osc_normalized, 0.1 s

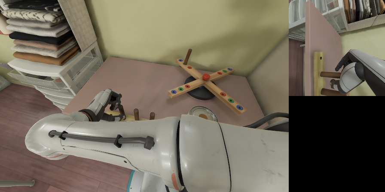R 249 357 100, 41 -49 -76, 81 59 6, 21, tips 21 37 176, 22 96 178, 9 62 106, -14 57 94, -30 56 85. Camera 13 177 558, 61 16 -78, 25 -97 0

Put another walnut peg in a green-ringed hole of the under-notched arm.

[0.000, 0.000, 0.000, 0.000, 0.000, 0.000, 0.77, 0.001, 0.011, 0.000, 0.001, -0.013, 0.000, 0.000, 0.000, 0.000, 0.000, 0.000, 0.000, 0.000, 0.000, 0.000]
